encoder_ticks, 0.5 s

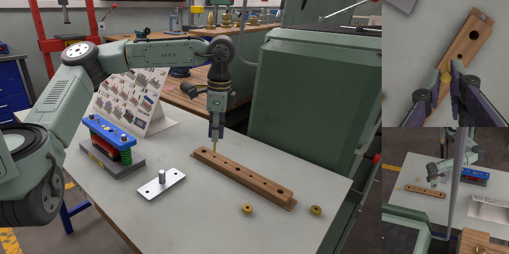R joints -47 113 80 99 -114 -95 3, 706 -62 128, 1 0 -100, 86 52 1, 12. Torso joints 611. Base. Camera 198 -429 485, 65 60 -47, 68 -73 2
1516,3335,2959,3179,751,969,2085,12,611,0,0,2048

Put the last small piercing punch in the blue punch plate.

1283,3341,2848,3302,688,924,2096,0,610,0,0,2048
